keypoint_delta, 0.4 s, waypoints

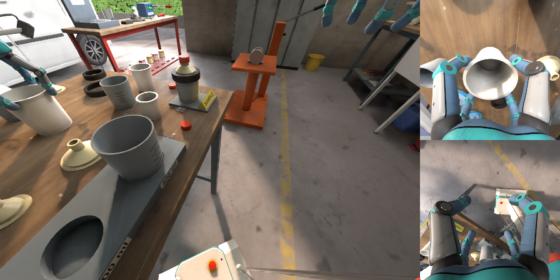R 260 30 312, -1 100 0, -36 0 -93, 86, tips 0 -50 123, 50 0 123, 0 50 123, -50 0 123. L -424 157 295, 0 100 0, 93 0 36, 83, tips 0 51 124, 47 0 123, 0 -46 123, -46 0 123. Base. Head -21 46. Camera 253, 0 72 69, 100 0 0

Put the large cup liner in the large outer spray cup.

R500500500502500505499500496t500500500i501500500m500501500r499500500 L504480495487500494517500506t500497499i491500499m500508499r509500499 B500500500
